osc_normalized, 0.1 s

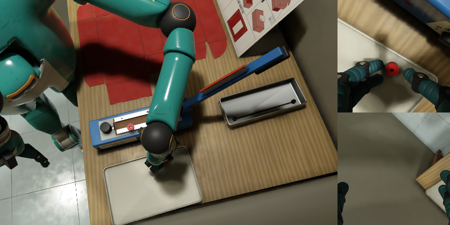R 391 -91 283, 20 -43 -88, -27 84 -48, 126, tips 0 -75 146, 12 74 147, -12 74 147. L 496 215 34, 0 0 -100, -14 99 0, 28, tips 0 22 145, 12 -22 146, -12 -22 146. Base. Camera 643 172 829, -30 17 -94, 58 81 -5

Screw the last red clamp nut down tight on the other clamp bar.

[0.000, 0.000, 0.000, 0.000, 0.000, 0.000, -1.00, 0.000, 0.000, 0.000, 0.000, 0.000, 0.000, 0.000, 0.000, 0.000, -0.003, 0.003, -0.029, 0.000, 0.000, 0.000, 0.59, 0.000, 0.031, 0.011, 0.000, -0.016, 0.012, 0.000, -0.010, 0.006, 0.000, 0.000, 0.000]
